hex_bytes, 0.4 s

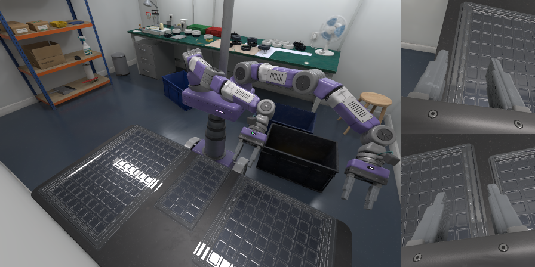R 163 533 473, -44 56 -70, -84 0 53, 50. L 490 532 312, -44 56 -70, -84 0 54, 50. Camera 742, 1 65 76, 100 -1 0

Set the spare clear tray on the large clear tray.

75A80486D80080080079275D80387180080080077B
